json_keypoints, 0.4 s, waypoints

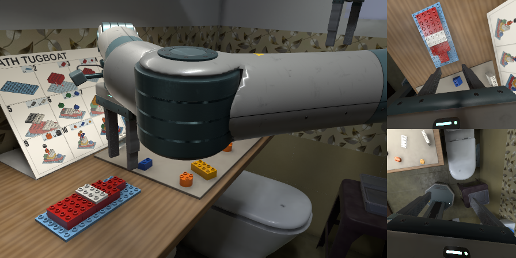R 407 -167 322, 0 0 -100, 0 -100 0, 128. L 564 532 65, 0 0 -100, 100 4 0, 67. Camera 32 829 385, 66 -65 -38, -68 -73 5
{"right": {"points": [407.6, -167.1, 442.2, 407.2, -93.3, 322.1, 407.2, -241.3, 322.3]}, "left": {"points": [563.9, 531.8, 185.3, 607.4, 533.9, 65.3, 520.7, 530.4, 65.2]}}

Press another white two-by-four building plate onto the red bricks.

{"right": {"points": [407.1, -167.2, 442.2, 406.9, -93.2, 322.2, 406.9, -241.2, 322.2]}, "left": {"points": [614.3, 404.1, 182.4, 655.4, 394.2, 62.5, 573.8, 413.2, 62.2]}}
